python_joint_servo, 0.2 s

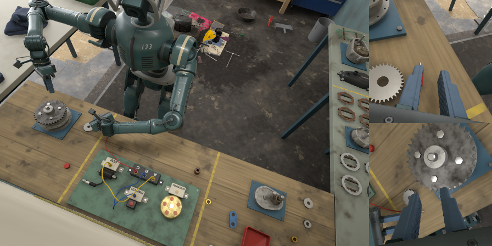R joints 102 90 -93 131 -92 74 -113, 382 -326 209, 37 15 -92, -38 -88 -30, 26. L joints 67 13 -93 81 -59 51 -74, 359 -135 48, -41 -70 -59, -86 51 0, 22. Torso joints 385. Base. Camera 787 416 1039, -50 -9 -86, -35 93 10
right.servo_j([1.778, 1.579, -1.627, 2.292, -1.608, 1.293, -1.964])
right.gripper.move(0.026)
left.servo_j([1.162, 0.228, -1.628, 1.413, -1.024, 0.891, -1.297])
left.gripper.move(0.022)
torso.move(0.385)
base.move(0.000, 0.000, 0.000)

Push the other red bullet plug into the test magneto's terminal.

left.servo_j([1.184, 0.212, -1.675, 1.432, -1.088, 0.798, -1.185])
left.gripper.move(0.019)
